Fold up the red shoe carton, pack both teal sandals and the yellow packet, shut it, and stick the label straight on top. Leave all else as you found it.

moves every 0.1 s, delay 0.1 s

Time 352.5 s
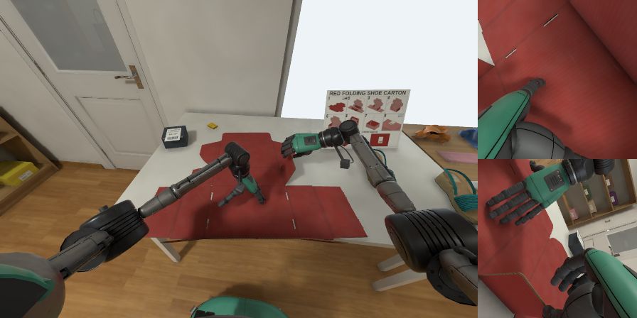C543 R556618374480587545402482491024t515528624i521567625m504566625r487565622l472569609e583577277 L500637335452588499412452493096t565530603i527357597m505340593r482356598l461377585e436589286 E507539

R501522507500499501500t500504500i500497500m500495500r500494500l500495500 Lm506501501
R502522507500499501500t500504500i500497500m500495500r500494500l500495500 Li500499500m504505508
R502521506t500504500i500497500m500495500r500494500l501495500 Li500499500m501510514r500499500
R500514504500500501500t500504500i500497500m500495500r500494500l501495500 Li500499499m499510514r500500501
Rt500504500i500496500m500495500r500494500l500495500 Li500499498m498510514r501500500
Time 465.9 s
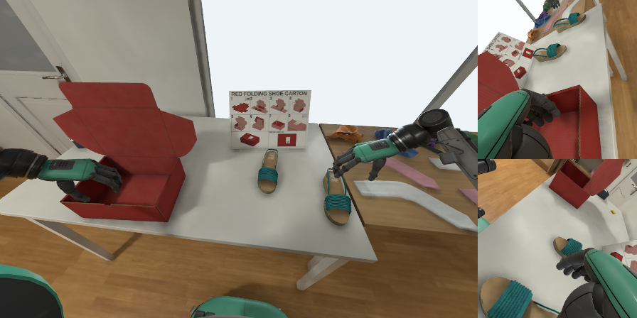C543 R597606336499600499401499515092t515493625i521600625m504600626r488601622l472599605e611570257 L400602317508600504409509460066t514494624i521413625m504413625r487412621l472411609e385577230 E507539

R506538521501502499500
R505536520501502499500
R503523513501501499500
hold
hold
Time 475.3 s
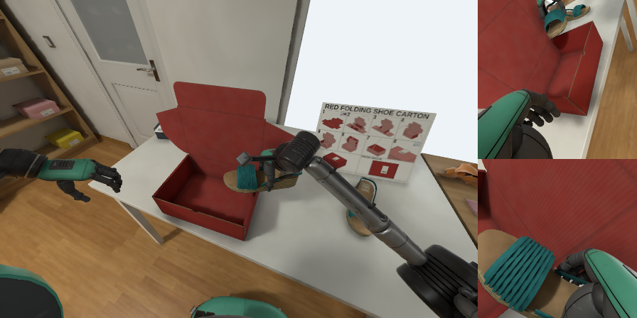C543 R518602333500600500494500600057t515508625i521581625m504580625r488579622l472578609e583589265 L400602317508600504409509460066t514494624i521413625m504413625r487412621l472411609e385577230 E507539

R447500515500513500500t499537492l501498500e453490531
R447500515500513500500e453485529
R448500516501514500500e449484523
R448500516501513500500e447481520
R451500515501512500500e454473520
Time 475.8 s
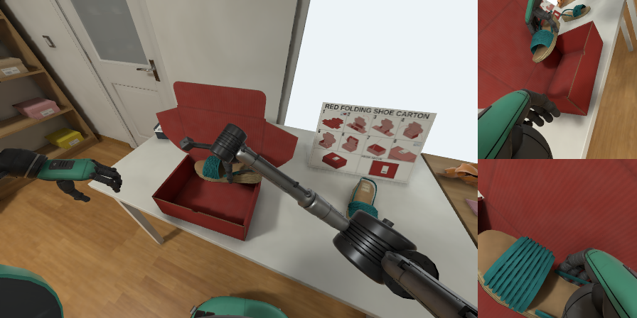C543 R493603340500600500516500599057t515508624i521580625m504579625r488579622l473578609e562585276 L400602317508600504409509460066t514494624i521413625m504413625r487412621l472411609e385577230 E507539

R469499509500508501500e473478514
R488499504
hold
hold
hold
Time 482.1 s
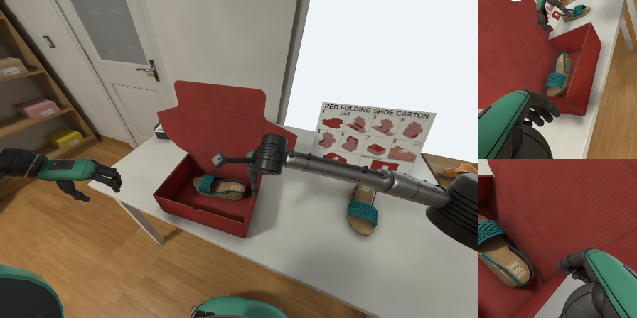C543 R518603329501600499489501599092t515493624i521600625m504600626r487601622l473596606e603559272 L400602317508600504409509460066t514494624i521413625m504413625r487412621l472411609e385577230 E507539

R558498488498483500500e548484451
R558497488499483500500e542482448
R558498488499482500500e536482446
R558498488498482499500e529480448
R558498489498483499500
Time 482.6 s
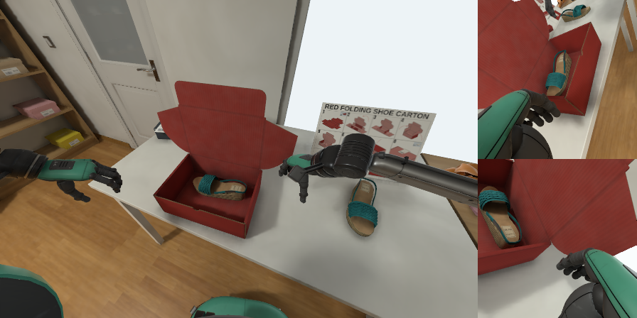C543 R547602322503600497459503591092t515493624i521600625m504600626r487601622l472600605e624550246 L400602317508600504409509460066t514494624i521413625m504413625r487412621l472411609e385577230 E507539

R558499493499483499500
R559501496499483500500
R559504501498483500500
R558506506498484499500
R556509513499484499500
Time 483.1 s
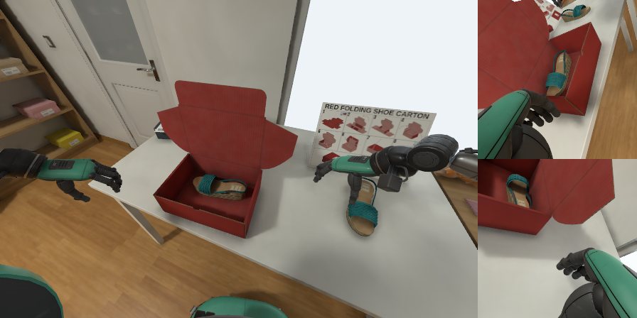C543 R577602320504600496435506576092t515493624i521600625m504600626r487601622l472600605e629544231 L400602317508600504409509460066t514494624i521413625m504413625r487412621l472411609e385577230 E507539

R554511517499485499500
R553512520499486499500
R553513521499486499500
R553514521499486499500e491509530
R551516521500487499500e488509534
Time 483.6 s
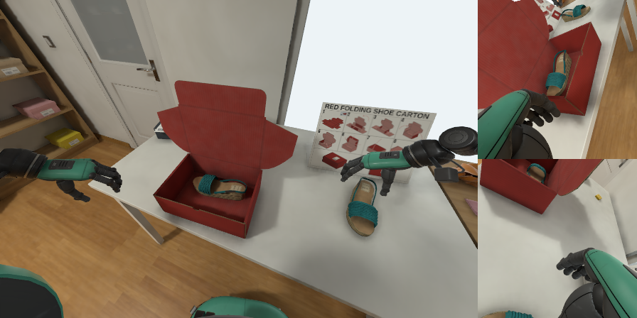C543 R605608329506600496418507557092t515493624i521600625m504600626r487601622l472600605e626548240 L400602317508600504409509460066t514494624i521413625m504413625r487412621l472411609e385577230 E507539

R541527517500490499500
R527537511500493499500
R514529504
hold
R501501500
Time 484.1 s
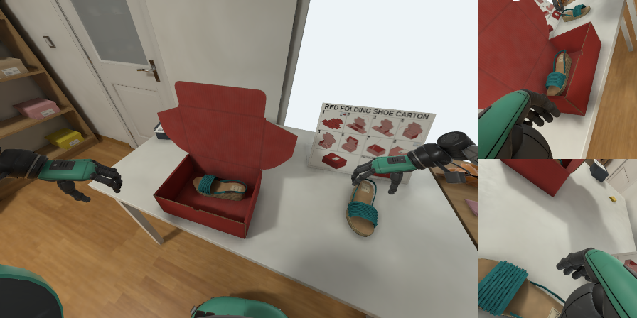C543 R620621335507600496411508545092t515493624i521600625m504600626r487601622l472600604e621554251 L400602317508600504409509460066t514494624i521413625m504413625r487412621l472411609e385577230 E507539

hold
hold
R501517496t500505500i500495500m500496500r500495500l500496502
R501534492500499500500
R501543493t500504500i500496500m500495500r500495500l500496502
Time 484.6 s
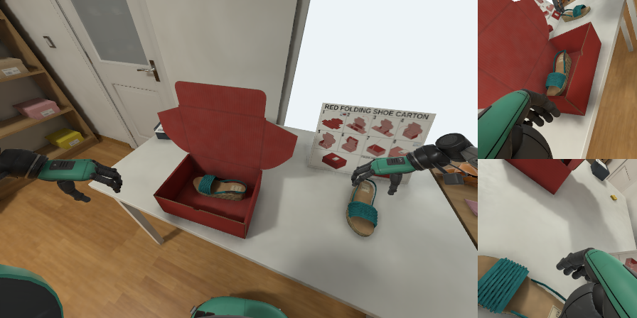C543 R621625334508600496411508545086t515496625i521597626m504598625r488598622l472598605e621556251 L400602317508600504409509460066t514494624i521413625m504413625r487412621l472411609e385577230 E507539

R500539497t500501500i501500500m500500499r500497500
R499532500500500500500t500507501i500496501m500498500l500498501
R499524500t500502500i500498500m500498500
R500513500t500504500
Rt501510500i500495500m500496500
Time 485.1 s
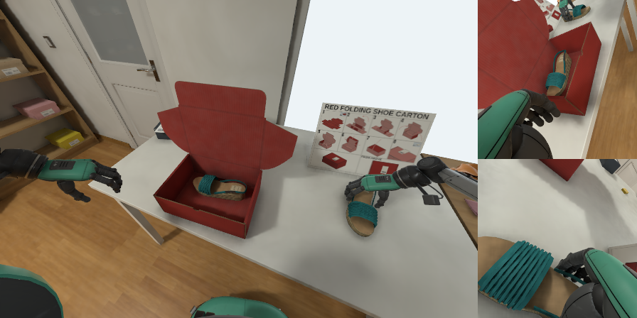C543 R620642333507600496411508544077t515502625i521593626m504594625r488594621l472595607e616563254 L400602317508600504409509460066t514494624i521413625m504413625r487412621l472411609e385577230 E507539

Rt501500500i500501500m500499500
Rt500496500i500501500
hold
Rt500502499i500497499m500495500r500495500l500496502
Rt500502500i500497500
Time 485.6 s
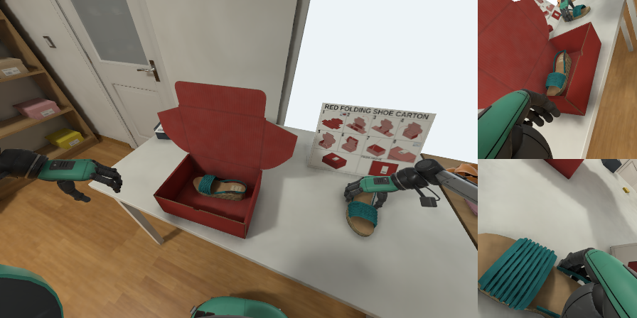C543 R620642333507600496411508544076t515501625i521593626m504593625r488594621l472595607e616563254 L400602317508600504409509460066t514494624i521413625m504413625r487412621l472411609e385577230 E507539

Rt500503500i500496500m500495500r500495500l500496501
Rt500504500i500499500m500495500r500495500l500494501
Rt500503500i499500500m500495500r500495500l500494500
Rt500503500i500501500m499500500r500495500l500494500
Rt500503500m500501500r500495500l500495500
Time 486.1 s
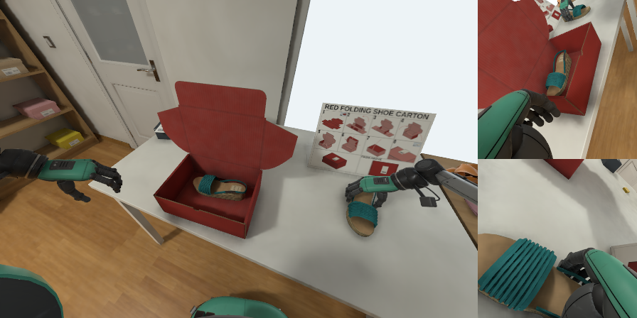C543 R620642333507600496411508544066t515507625i521590625m504586625r488585621l473585609e617563254 L400602317508600504409509460066t514494624i521413625m504413625r487412621l472411609e385577230 E507539

Rr500495500l500494500
Rt500503500r500499500l500494500
Rt500504500l500495500
Rr500501500l500494500
Rt500499500r500501500l500502500
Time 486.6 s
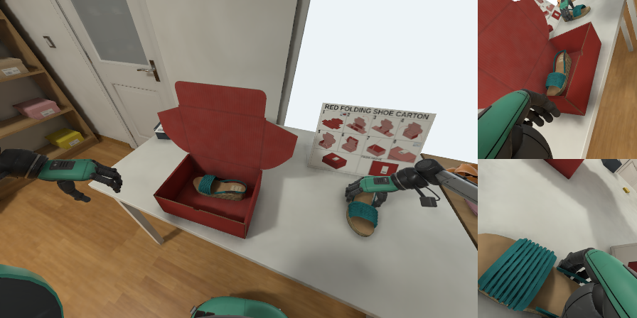C543 R620642333508600496411508544063t515511625i521591625m504587625r488583622l472577609e617563254 L400602317508600504409509460066t514494624i521413625m504413625r487412621l472411609e385577230 E507539

Rt500512499i500493501m500496500l500509500
Rt501526496i500486500m500492499r500498500
Rt502536491i499481499m500490498r500496500
Rt502533492i499481499m500490498l500501500
Rt502534491i500479498m500487498r500495500l500498500
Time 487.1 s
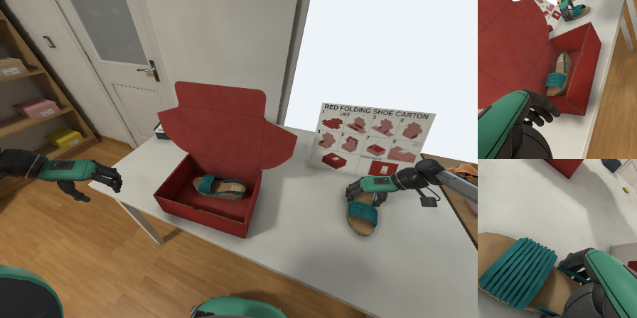C543 R621642333507600496411508544057t516515624i521589626m504586625r487583622l472585609e616563254 L400602317508600504409509460066t514494624i521413625m504413625r487412621l472411609e385577230 E507539

Ri500478498
Rl500498500
Ri500479498r500495499l500498500
hold
R500497500
R500481500e508487496
R500462501e513480490
R499450500e514478486
R494448497500501500500e513480484
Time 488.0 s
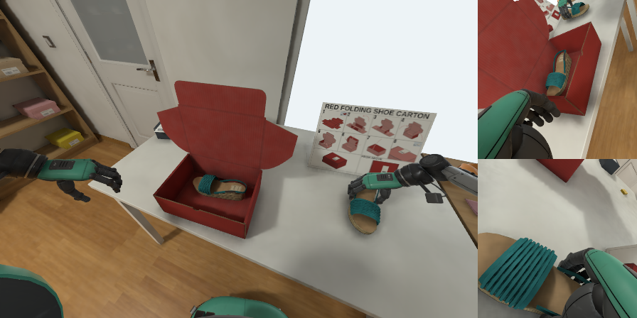C543 R620632333508600496411508544057t516515624i521588625m504585625r487582621l473582609e620556250 L400602317508600504409509460066t514494624i521413625m504413625r487412621l472411609e385577230 E507539

R485450494500504500500e514479479
R475453491499507500500
R465458488499509500500
R462463487499509500500
R473477491500506501500
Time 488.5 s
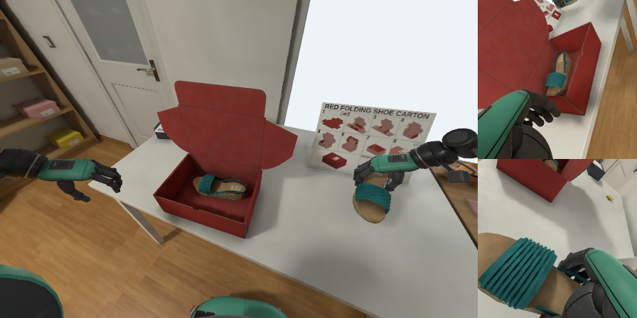C543 R609610329508600495416509553057t516515624i521588625m504585625r487582621l473582609e627547238 L400602317508600504409509460066t514494624i521413625m504413625r487412621l472411609e385577230 E507539

R489490496
hold
hold
hold
hold
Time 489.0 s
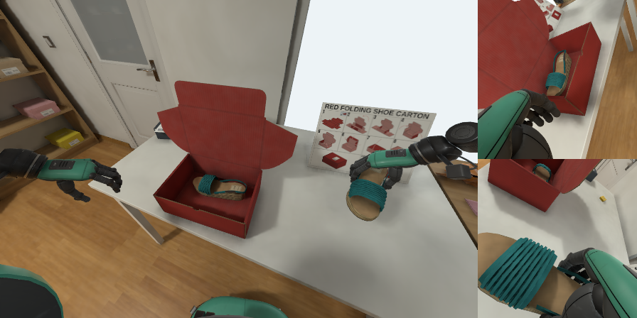C543 R604606327507600495418509556057t516515624i521588625m504585625r487582621l473582609e627546237 L400602317508600504409509460066t514494624i521413625m504413625r487412621l472411609e385577230 E507539

R478495492499505500500
R458491485499510500500
R445489481499513500500
R445489483500514500500
R444491487500514500500
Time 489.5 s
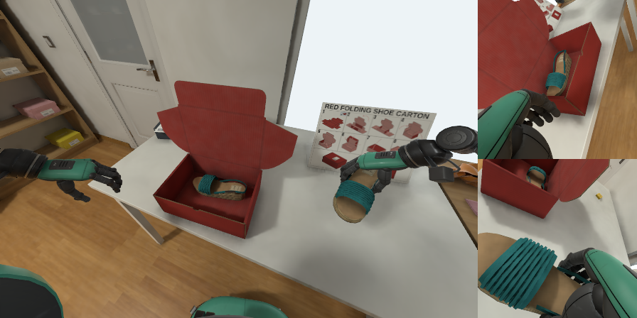C543 R588603322506600493426510567057t516515624i521588625m504585625r487582621l473582609e629545232 L400602317508600504409509460066t514494624i521413625m504413625r487412621l472411609e385577230 E507539

R444493491499515500500
R443496496499515500500t500534491r501495500
R443497500499516500500e492506530
R442498504499516501500
R442498506500517501500
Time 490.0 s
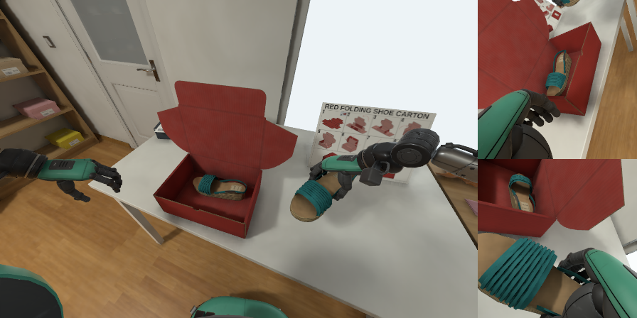C543 R560601319505599490446511584057t515515624i521588625m504586625r488583622l473582609e625547243 L400602317508600504409509460066t514494624i521413625m504413625r487412621l472411609e385577230 E507539

R443500507499517500500
R443500507499517500500
R443500508500516500500
R443500507500516500500e458510549
R443500507500516500500e453508547
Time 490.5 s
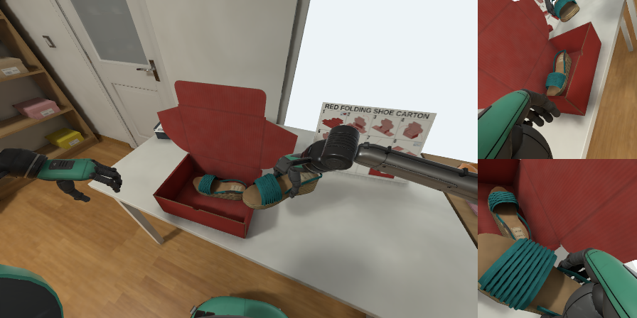C543 R531601323502599488472512595057t515515624i521588625m504586625r488583622l473582609e610555268 L400602317508600504409509460066t514494624i521413625m504413625r487412621l472411609e385577230 E507539

R443500507500517500500e448507543
R443500507499517500500e443508538
R443499507499516500500e439505533
R443500507500516500500e437504527
R443500507500516500500e435502521
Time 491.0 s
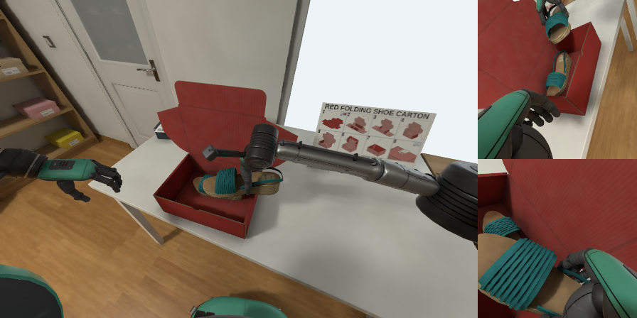C543 R502602327499599486501514599057t515515624i521588625m504586625r488583622l473582609e581558286 L400602317508600504409509460066t514494624i521413625m504413625r487412621l472411609e385577230 E507539

R443500507500516500500t502534491e433499516
R447500506500515500500
R466500503500510500500
R487499501
hold
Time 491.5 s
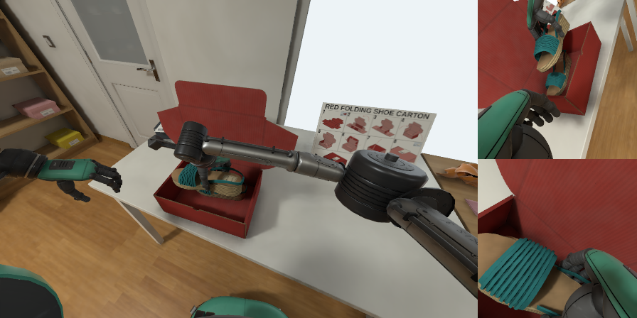C543 R478603330497599486524514596057t515515624i521588625m504586625r488583622l473582609e557558290 L400602317508600504409509460066t514494624i521413625m504413625r487412621l472411609e385577230 E507539

hold
hold
hold
hold
R499499500
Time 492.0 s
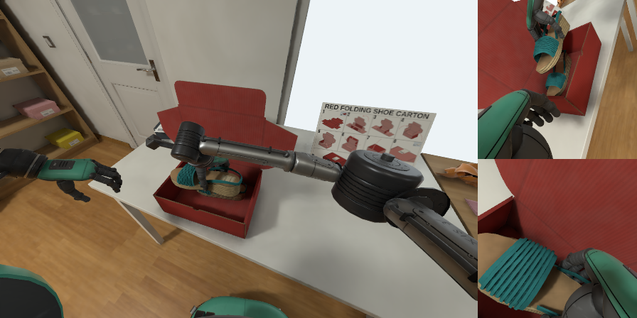C543 R478603330496599486524514596057t515515624i521588625m504586625r488583622l473582609e557558290 L400602317508600504409509460066t514494624i521413625m504413625r487412621l472411609e385577230 E507539

hold
hold
hold
R499519496500501500500
R497540494500502500500
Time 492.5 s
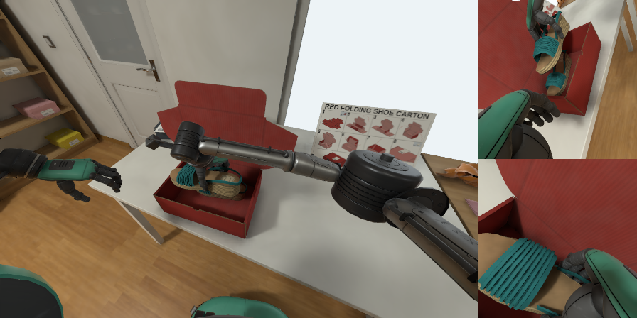C543 R478605330496599486525514596057t515515624i521588625m504586625r488583622l473582609e556559290 L400602317508600504409509460066t514494624i521413625m504413625r487412621l472411609e385577230 E507539

R497551492500503500500
R497547494
R498543495t503534491r500495499e496515493
R499539498e496512494
R500534500e496512494
